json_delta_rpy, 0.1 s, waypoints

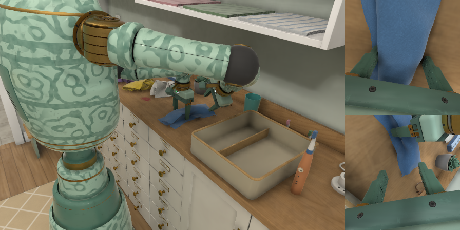R 491 -168 123, 15 65 -74, 17 72 67, 55. L 460 -29 16, -1 -2 -100, 1 100 -2, 75. Base. Camera -200 -851 600, 52 70 -49, 81 -58 3

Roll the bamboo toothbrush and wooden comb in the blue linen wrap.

{"right": {"position": {"x": 0.0, "y": 0.0, "z": -0.1}}, "left": {"position": {"x": 0.8, "y": 2.6, "z": -0.7}, "rotation": {"roll": -0.1, "pitch": -0.1, "yaw": 0.1}, "grip": 0.65}, "base": {"forward": 0.0, "left": 0.4, "turn_left": 0.0}}
